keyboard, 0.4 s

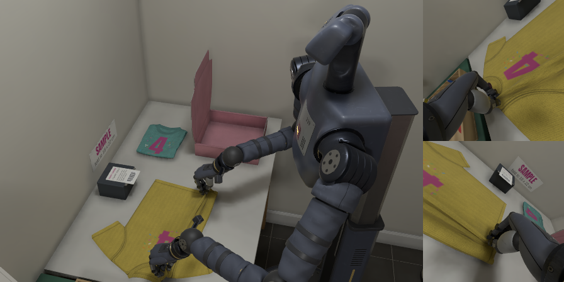R -29 1223 1191, 0 100 0, -94 0 33, 0, tips 13 40 124, 22 49 125, 1 51 126, -13 47 122, -28 49 109. L -149 1222 852, 1 100 0, 94 -1 -34, 0, tips 16 -36 125, 21 -51 126, 8 -50 125, -13 -47 122, -27 -49 109. Base. Camera 1264, 0 63 77, 100 0 0

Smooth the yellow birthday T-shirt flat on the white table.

R> a20 r21 w6 thumb 0 1 0 L> a19 r21 w7
